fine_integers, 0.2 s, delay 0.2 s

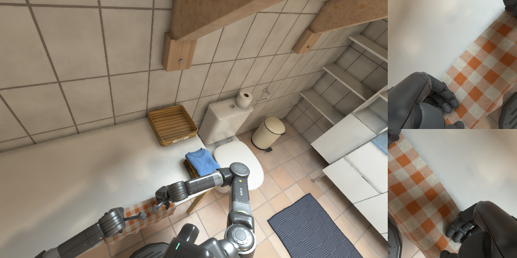R 319 -124 22, -35 -8 -93, 91 23 -36, 20, tips 15 29 125, 21 64 125, 4 64 126, -12 65 121, -28 66 109. L 319 85 21, -34 8 -94, -91 23 35, 20, tips 15 -29 124, 21 -64 125, 4 -64 126, -12 -65 121, -28 -66 109. Base. Camera 109 90 994, 45 -46 -76, -48 -85 23
31933,-12442,2156,-17759,-22761,4172,2016,1518,2891,12466,2097,6407,12523,402,6407,12553,-1244,6485,12138,-2796,6625,10909,31853,8467,2101,17807,-22755,-4120,1976,1471,-2939,12420,2079,-6439,12506,388,-6391,12553,-1242,-6456,12149,-2796,-6633,10934,0,0,0

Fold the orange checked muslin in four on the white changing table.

32600,-12341,2174,-17759,-22760,4174,2018,1522,2922,12414,2096,6454,12532,404,6451,12533,-1241,6457,12133,-2788,6631,10907,32518,8569,2026,17802,-22750,-4137,2087,1472,-2919,12423,2097,-6624,12592,390,-6342,12545,-1245,-6462,12146,-2788,-6574,10931,-6,0,1
